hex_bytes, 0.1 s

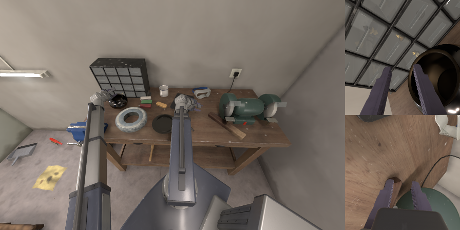R 206 614 634, 65 64 41, 35 -72 60, 30. L -473 570 766, -7 46 89, 64 70 -31, 36. Camera 1587, 0 74 67, 100 0 0

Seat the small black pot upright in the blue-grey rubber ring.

800800800800800800A147E380A81D7E87E98038B8
